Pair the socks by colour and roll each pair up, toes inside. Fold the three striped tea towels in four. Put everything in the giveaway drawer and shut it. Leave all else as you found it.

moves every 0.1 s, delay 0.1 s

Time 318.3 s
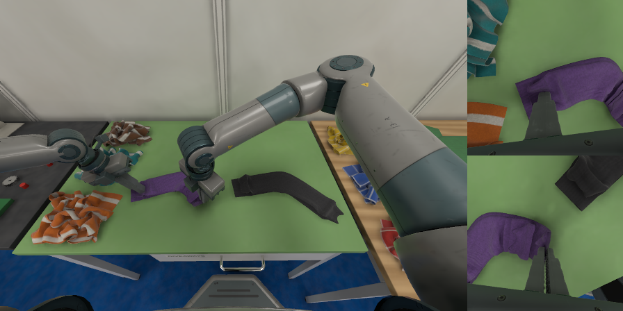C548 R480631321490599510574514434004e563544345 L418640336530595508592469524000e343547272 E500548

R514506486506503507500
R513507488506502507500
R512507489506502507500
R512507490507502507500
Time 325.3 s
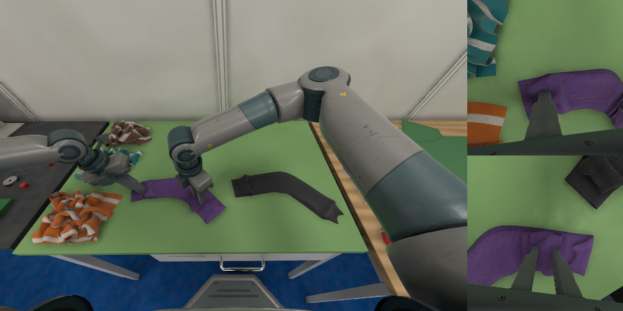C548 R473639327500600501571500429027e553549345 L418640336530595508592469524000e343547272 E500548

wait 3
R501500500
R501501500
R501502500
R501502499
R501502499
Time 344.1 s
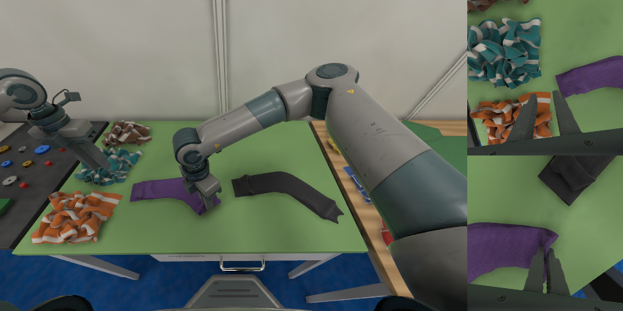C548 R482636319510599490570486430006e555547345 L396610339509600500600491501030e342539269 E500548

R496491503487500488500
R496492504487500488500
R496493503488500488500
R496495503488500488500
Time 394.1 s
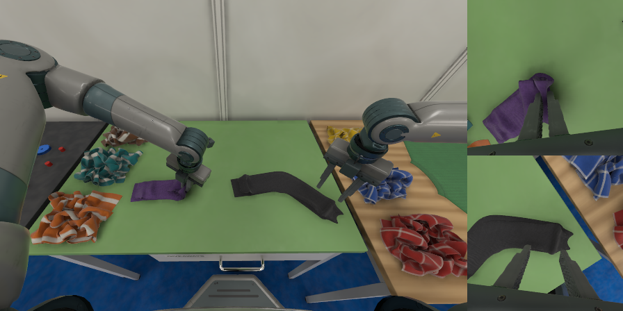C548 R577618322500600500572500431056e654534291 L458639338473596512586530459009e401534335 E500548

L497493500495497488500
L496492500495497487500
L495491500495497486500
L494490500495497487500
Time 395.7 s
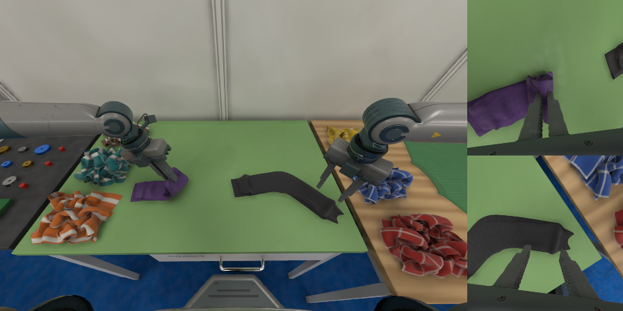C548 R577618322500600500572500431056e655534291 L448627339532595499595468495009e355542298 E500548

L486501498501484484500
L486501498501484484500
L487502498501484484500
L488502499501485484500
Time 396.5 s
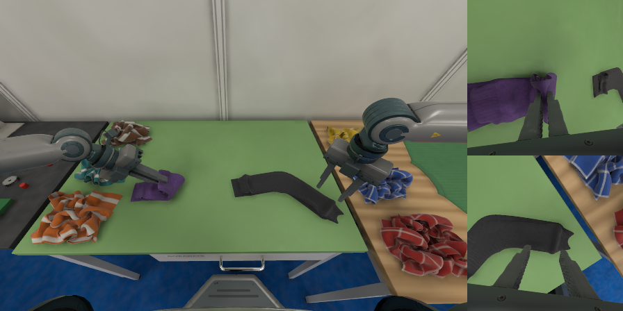C548 R577618322500600500572500431056e655534292 L440630338558580516577440521009e342552272 E500548

L491507499503490491500
L492509499503490491500
L493509499503490491500
L494510499503490491500
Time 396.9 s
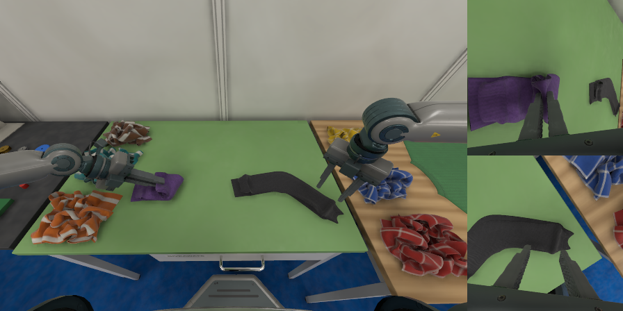C548 R577618322500600500572500431056e655534292 L437632339563573525568432527009e339554263 E500548

hold
L497503499
hold
hold
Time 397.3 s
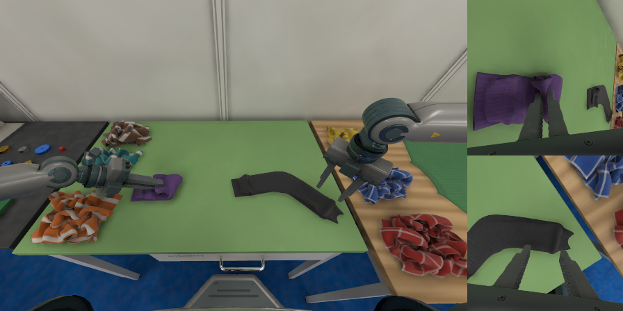C548 R577618322500600500572500431056e655534292 L436634339565570530563428529009e339555260 E500548

hold
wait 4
L504499500500500500510
L506498501500500500514
L507497501
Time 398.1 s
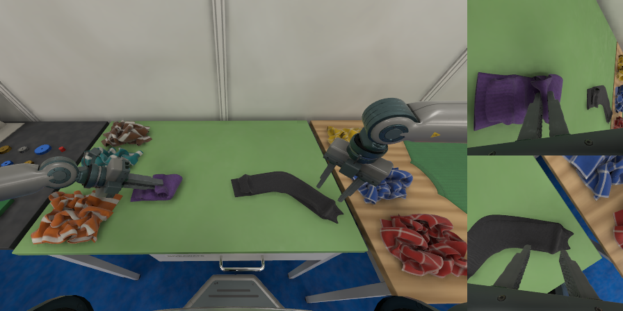C548 R577618322500600500572500431056e655534292 L436634339565570530563428529019e339555260 E500548

L506496501500500500507
L504495500
L502495500
L499495498500500501500
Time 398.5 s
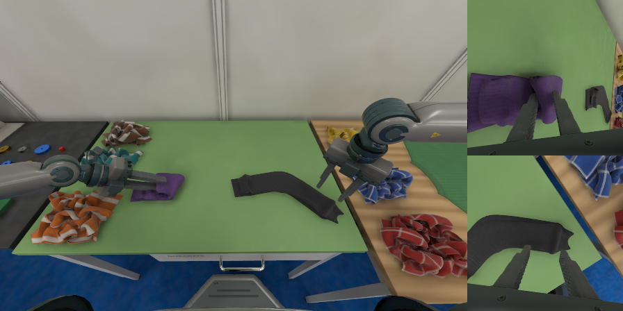C548 R577618322500600500572500431056e655534292 L438633339565570530563428530030e339555262 E500548

L496495497499500502500
L491496495499500503500
L488496493499500503500
L485495492499500503500
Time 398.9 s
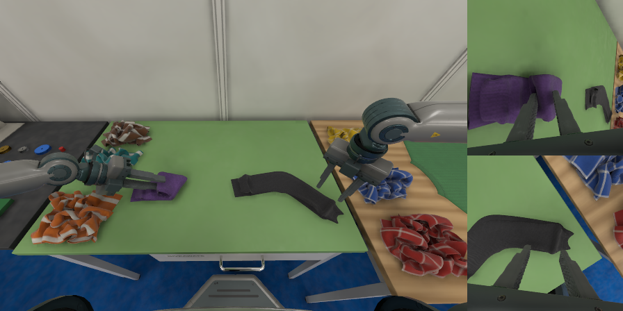C548 R577618322500600500572500431056e655534292 L436632339564571530564430530030e339555260 E500548

L485495492498500504500
L486494493498500504500
L490494495498500505508
L493494496496500509500
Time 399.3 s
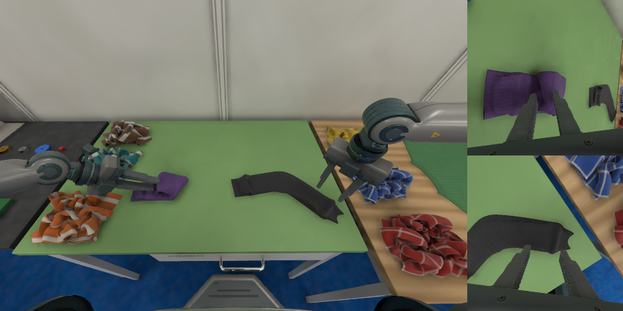C548 R577618322500600500572500431056e655534292 L432631336561574528567433531030e338554256 E500548

L495495497494500514509
Re499499501 L497494498492500518500e507488532
L499493499491500520508
L500491501491500521500
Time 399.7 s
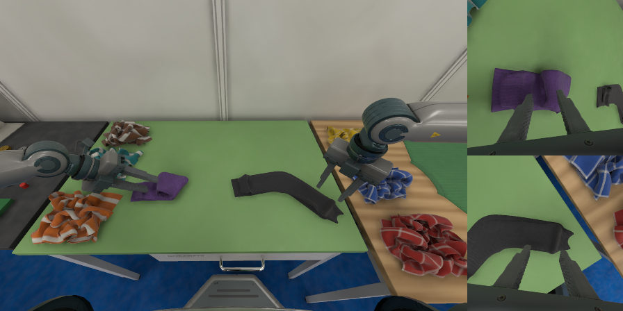C548 R577618322500600500572500431056e655534292 L431629335550584523576445535054e339551263 E500548

L502490501491500521508
L504488502491499521500
L506487503491499521508
L509486504491500521500
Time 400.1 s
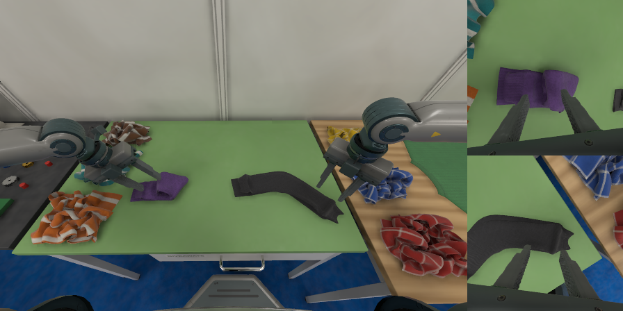C548 R577617322500600500572500431056e655534292 L431626336529595513586468540070e345545280 E500548

L511486504492500520500
L509489503494500515500
hold
hold
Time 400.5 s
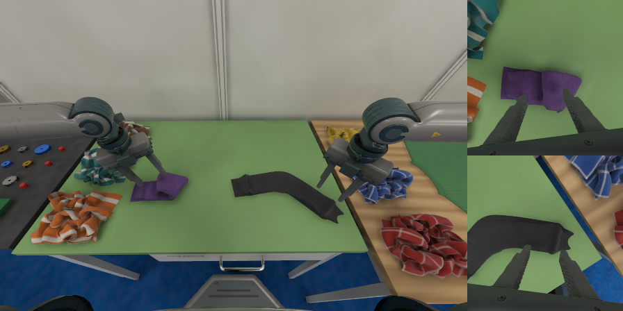C548 R577618322500600500572500431056e655534291 L434622337510599505590489542070e354539295 E500548

hold
hold
hold
L505501499500506503500e508495511
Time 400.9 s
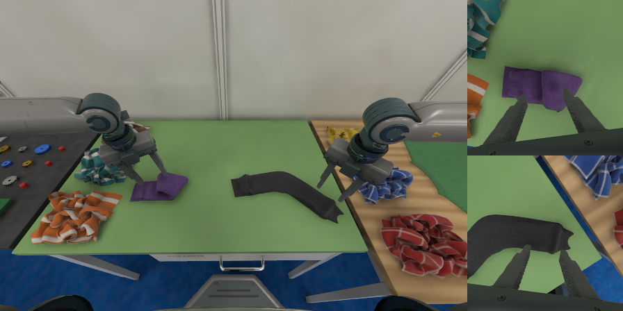C548 R577617322500600500572500431056e655534291 L434622337508600504590491542070e355539296 E500548

L510504498499511505500e516493521
L515505498499516507500
L516506498499517508500
L516506498499518509500
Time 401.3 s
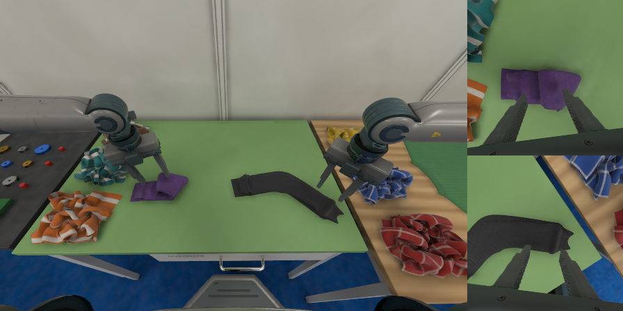C548 R577618322500600500572500431056e655534291 L437623337503600502595496531070e360537304 E500548

L516506498499518509500
L516506499499518508500
L516506499499518508500
L517506499499517508500
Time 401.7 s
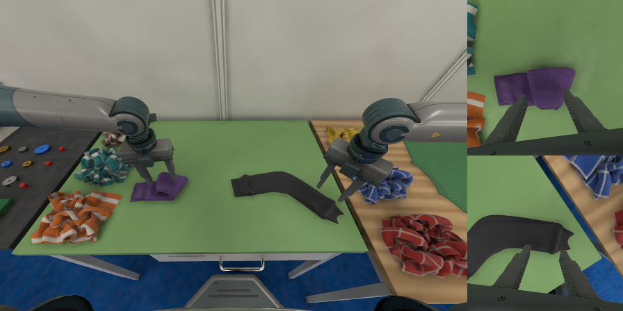C548 R577618322500600500572500431056e655534291 L442626337494600501599506512070e369535313 E500548

L517506498499517509500
L517506499499518509500
L515506499499517508500
L511504499499512506500
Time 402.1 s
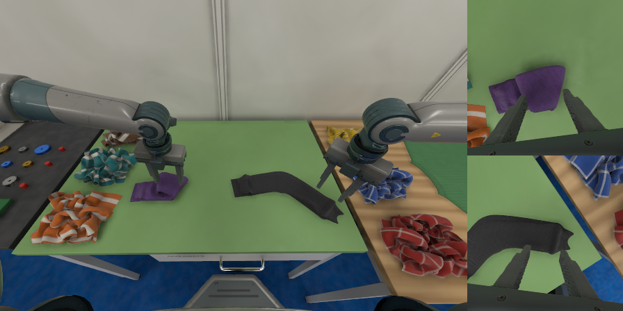C548 R577618322500600500572500431056e655534291 L448628337485599502598516492070e380535322 E500548

L506502499500507503500e513496509
hold
hold
hold
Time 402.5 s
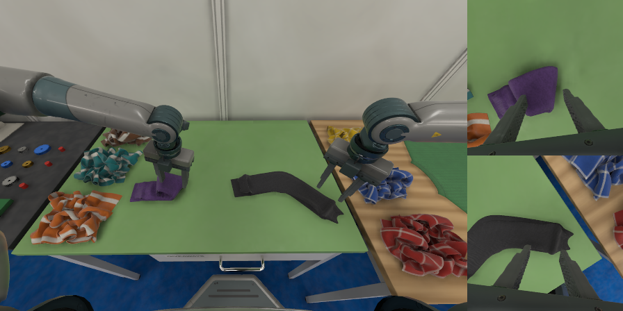C548 R577617322500600500572500431056e655534291 L450628337481598503597519484070e383533324 E500548

hold
L499503499
L499507499
L499510499
L499511499
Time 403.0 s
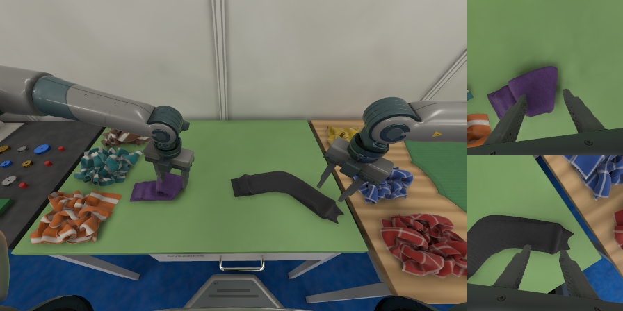C548 R577617322500600500572500431056e655534291 L450630337481598503597519484070e383535325 E500548

L499510499
L500509499500499500500
L500509499
L500509498
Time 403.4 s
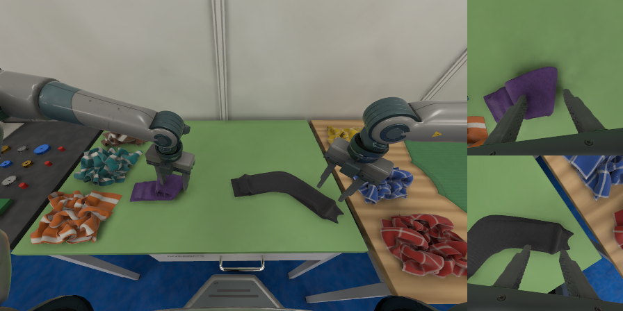C548 R577617322500600500572500431056e655534291 L450633337481598503597519484070e384537325 E500548

L499508499
L499508499
L499507499
L499507499
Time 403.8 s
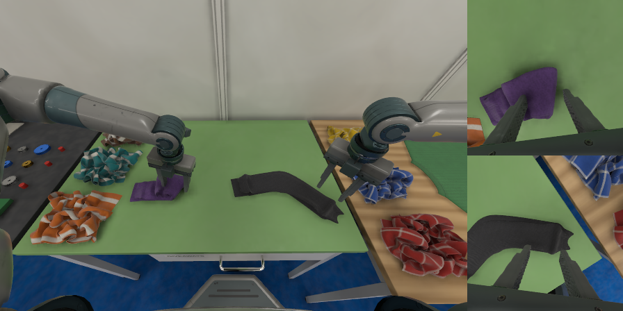C548 R577617322500600500572500431056e655534291 L450636337481598503597519485070e384538326 E500548

L500506499
L500506499
L500505499
L499505499
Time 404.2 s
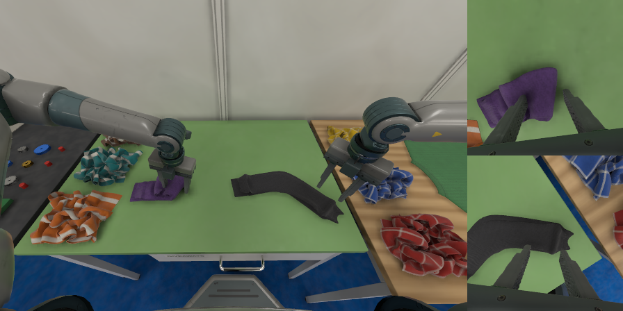C548 R577617322500600500572500431056e655534291 L450638337481598503597519485070e384540326 E500548

hold
hold
L500501499
hold
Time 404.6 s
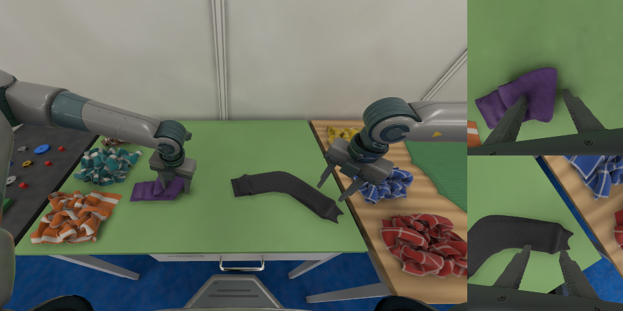C548 R577617322500600500572500431056e655534291 L449639337481598503597520485070e384541326 E500548

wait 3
L499502499
hold
L500502499499500499500
L499502499500500499490
L497502499500500501500
L494501500501501503488
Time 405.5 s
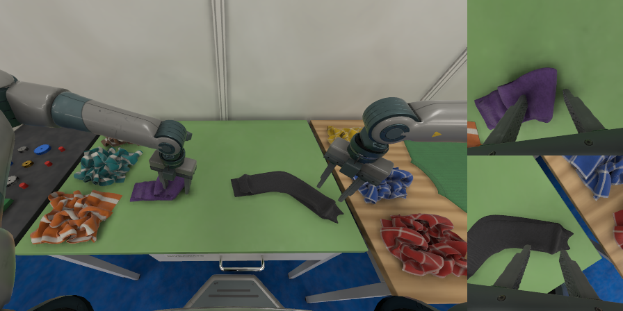C548 R577617322500600500572500431056e655534291 L449639337481598503597519485060e384541326 E500548

L493500500501501505500
L492500500501500506490
L492500500501500507500
L492500500501500507490
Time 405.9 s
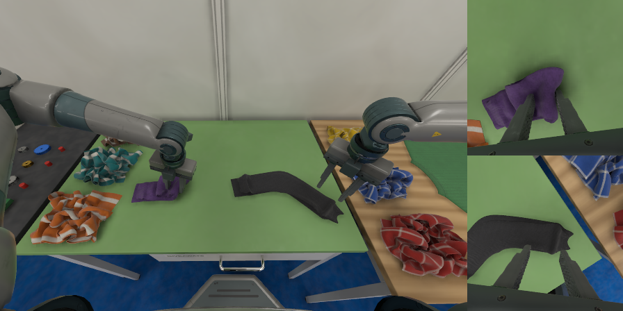C548 R577617322500600500572500431056e655534291 L447639337475597504596525484040e387540328 E500548

L491499500501500505490
L491498500500500502490
L491498500500500501490
L492499500500500500490
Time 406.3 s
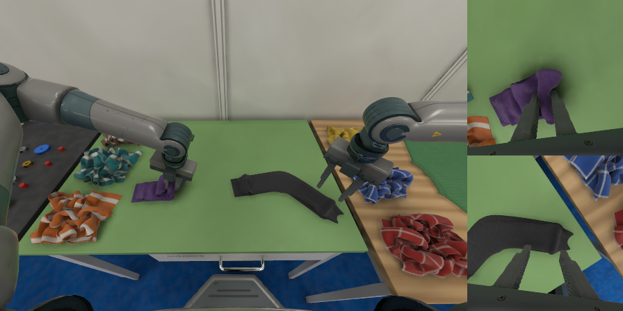C548 R577617322500600500572500431056e654534291 L445638337470595505594530485021e387539328 E500548

L494499500500500500490
L496500500500500500493
L497501499500500500493
L498501499500500500495
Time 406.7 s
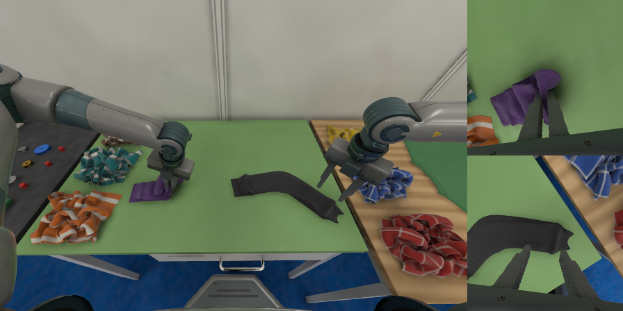C548 R577617322500600500572500431056e655534291 L444638338470595505594531485010e387539328 E500548

L499501499500500500495
hold
L499501499
hold
hold
hold
hold
L498502499
hold
L499501499
hold
L499501499
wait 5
L498499499499499495500
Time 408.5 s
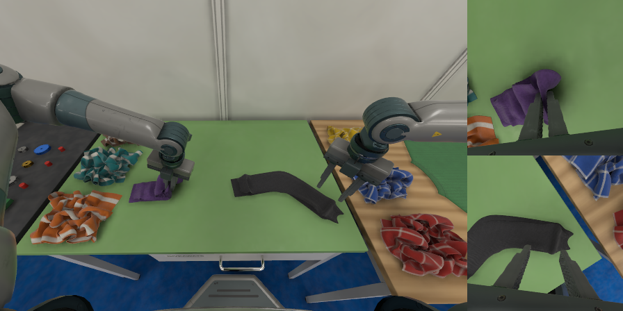C548 R577617322500600500572500431056e655534291 L443638338470595505594531484009e386540328 E500548

L498497499498499490500
L496495499498499487500
L495494499498499486500
L494492499498499485500
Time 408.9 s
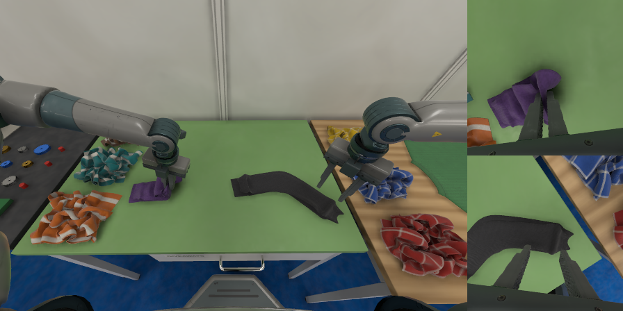C548 R577617322500600500572500431056e655534291 L443637338480598503597520485009e378540322 E500548

L493491499498499485500
L492488499498497484500
L491486498498496483500
L489483498498495481500
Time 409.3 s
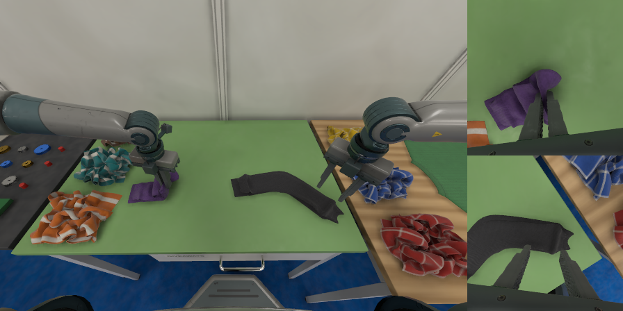C548 R577617322500600500572500431056e655534291 L441634338495600500599505487008e369541314 E500548

L487482498498495481500
L485483498498494481500
L485486499499494481500
L485491499499494482500
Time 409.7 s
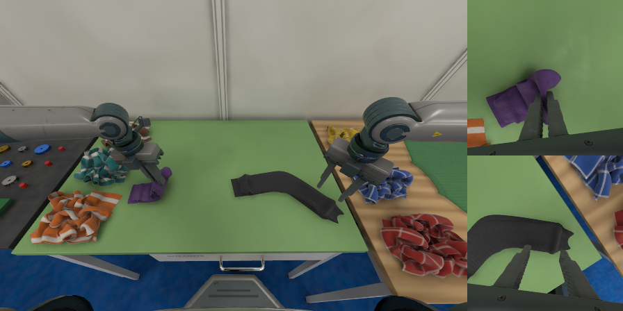C548 R577617322500600500572500431056e655534291 L436629337518598499598482494008e353543295 E500548

L486495499500495483500
L487498498500495484500
L487500498500494484500
L487501498500494484500
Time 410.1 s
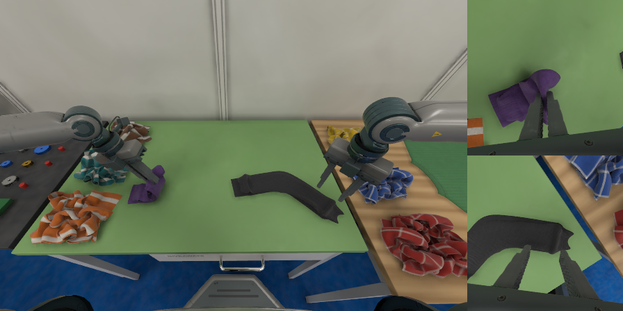C548 R577617322500600500572500431056e655534291 L432628337536593500593464499008e346547281 E500548

L487502498500494484500
L488502498500495484500
L490503498500495485500
L490503499501495488500
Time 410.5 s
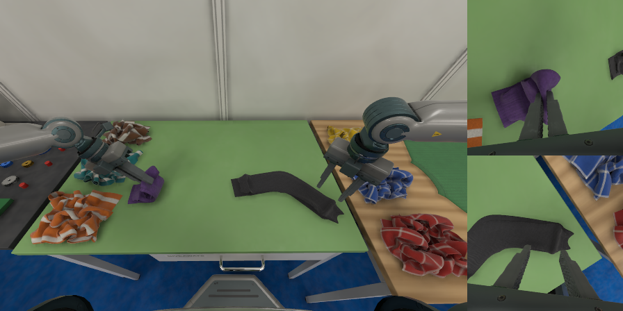C548 R577617322500600500572500431056e655534291 L428629337552585503585448505008e341551270 E500548

L491503499501495492500
L490504499501496495500
L491505498500496496500
L492506498500496497500
